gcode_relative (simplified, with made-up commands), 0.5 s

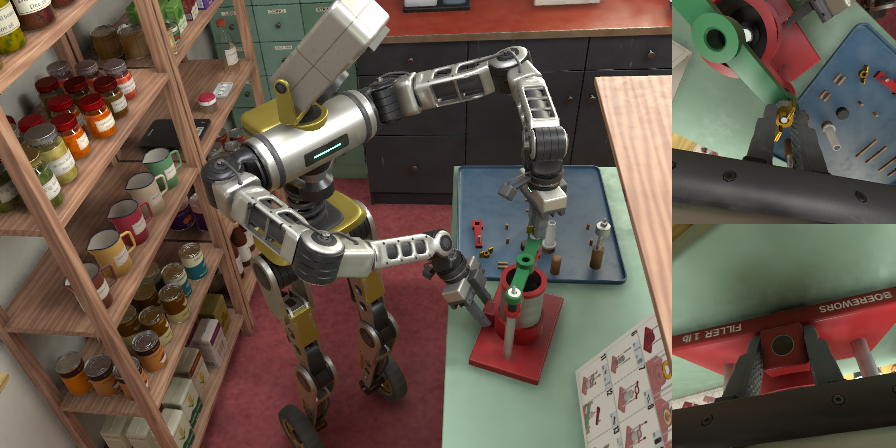R 484 120 919, 51 26 -82, -45 89 0, 39. L 507 227 1118, -1 0 -100, -91 41 1, 16. Base. Camera 1108 -613 2031, -65 39 -65, 60 79 -11

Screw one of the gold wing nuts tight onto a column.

T1 G91 G1 X0.0 Y0.0 Z0.0 A0.0 B0.0 C0.0 S27.0
T2 G91 G1 X2.3 Y-1.1 Z4.0 A0.0 B0.0 C0.0 S37.8
